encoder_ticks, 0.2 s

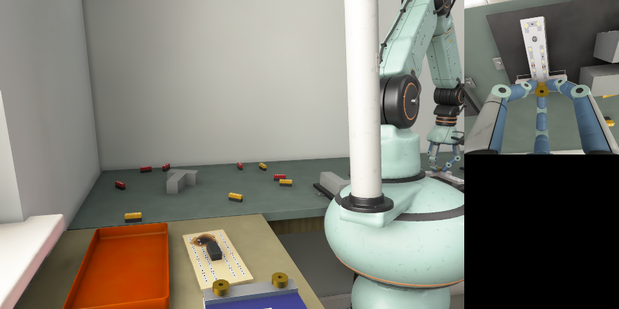R joints 92 41 105 14 35 -123, -40 -498 50, 0 0 -100, 94 34 0, 19, tips 0 -17 146, 15 9 146, -15 9 146. Torso joints 280. Base. Camera -327 775 381, 70 -67 -25, -70 -72 0
3092,2511,3247,2202,2443,651,19,0,-17,146,15,9,146,-15,9,146,280,0,0,2048

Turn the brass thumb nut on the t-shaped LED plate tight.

3092,2509,3248,2200,2444,983,4,0,-6,142,1,2,139,-2,1,139,280,0,0,2048
